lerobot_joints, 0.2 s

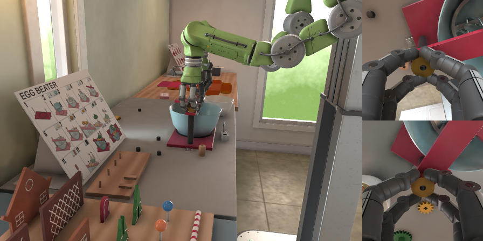R joints -5 -11 33 94 113 156 84, 436 -163 974, 0 0 -100, 83 56 0, 4, tips 19 -11 146, 18 9 146, -18 11 146, -18 -10 145. L joints -14 -29 74 58 133 129 -142, 437 109 971, -1 0 -100, -34 -94 0, 0, tips 22 3 143, 18 -12 146, -18 0 142, -18 10 145. Torso joints 846. Base. Camera 320 1184 1269, 14 -94 -31, -99 -15 3
{"right_j1.pos": -5.4, "right_j2.pos": -10.7, "right_j3.pos": 32.8, "right_j4.pos": 94.0, "right_j5.pos": 113.1, "right_j6.pos": 156.0, "right_j7.pos": 84.3, "right_grip.pos": 3, "right_thumb_x.pos": 18.5, "right_thumb_y.pos": -10.6, "right_thumb_z.pos": 145.8, "right_index_x.pos": 18.4, "right_index_y.pos": 9.4, "right_index_z.pos": 145.8, "right_middle_x.pos": -18.4, "right_middle_y.pos": 11.1, "right_middle_z.pos": 145.8, "right_ring_x.pos": -18.4, "right_ring_y.pos": -9.5, "right_ring_z.pos": 145.4, "left_j1.pos": -14.3, "left_j2.pos": -29.1, "left_j3.pos": 73.9, "left_j4.pos": 57.9, "left_j5.pos": 133.3, "left_j6.pos": 129.2, "left_j7.pos": -142.3, "left_grip.pos": 0, "left_thumb_x.pos": 21.8, "left_thumb_y.pos": 2.9, "left_thumb_z.pos": 143.2, "left_index_x.pos": 18.4, "left_index_y.pos": -12.4, "left_index_z.pos": 145.9, "left_middle_x.pos": -18.4, "left_middle_y.pos": 0.3, "left_middle_z.pos": 142.1, "left_ring_x.pos": -18.4, "left_ring_y.pos": 9.5, "left_ring_z.pos": 145.1, "t1.pos": 846.0, "forward.pos": 0.0, "left.pos": 0.0, "turn_left.pos": 0.0}

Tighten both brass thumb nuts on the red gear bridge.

{"right_j1.pos": -5.3, "right_j2.pos": -10.7, "right_j3.pos": 32.9, "right_j4.pos": 93.9, "right_j5.pos": 113.0, "right_j6.pos": 156.2, "right_j7.pos": 84.1, "right_grip.pos": 0, "right_thumb_x.pos": 17.7, "right_thumb_y.pos": -6.6, "right_thumb_z.pos": 144.6, "right_index_x.pos": 20.4, "right_index_y.pos": 3.4, "right_index_z.pos": 143.8, "right_middle_x.pos": -17.4, "right_middle_y.pos": 3.1, "right_middle_z.pos": 142.8, "right_ring_x.pos": -16.4, "right_ring_y.pos": -5.5, "right_ring_z.pos": 144.4, "left_j1.pos": -14.3, "left_j2.pos": -28.7, "left_j3.pos": 74.3, "left_j4.pos": 57.3, "left_j5.pos": 133.6, "left_j6.pos": 128.9, "left_j7.pos": -145.1, "left_grip.pos": 0, "left_thumb_x.pos": 18.8, "left_thumb_y.pos": 6.9, "left_thumb_z.pos": 145.2, "left_index_x.pos": 18.4, "left_index_y.pos": -5.4, "left_index_z.pos": 144.9, "left_middle_x.pos": -18.4, "left_middle_y.pos": -6.8, "left_middle_z.pos": 145.1, "left_ring_x.pos": -18.4, "left_ring_y.pos": 5.5, "left_ring_z.pos": 145.1, "t1.pos": 846.3, "forward.pos": 0.1, "left.pos": 0.0, "turn_left.pos": 0.0}
